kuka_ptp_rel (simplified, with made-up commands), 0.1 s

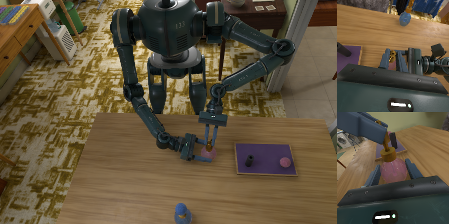R joints 44 -6 -45 47 -76 45 -85, 554 182 41, 16 97 -21, 99 -16 0, 66. L joints 85 54 -102 118 26 -54 -102, 549 179 124, 79 -15 -60, -19 -98 0, 18. Torso joints 363. Base. Camera 1007 136 956, -59 -13 -80, -7 99 -11

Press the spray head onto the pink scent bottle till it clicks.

R: PTP_REL {A1 0.04, A2 -0.05, A3 0.04, A4 -0.16, A5 0.05, A6 0.05, A7 -0.09}
R: GRIP(55.8)
L: PTP_REL {A1 -0.34, A2 -0.11, A3 -0.06, A4 -0.20, A5 -0.42, A6 0.13, A7 0.21}
L: GRIP(0.2)
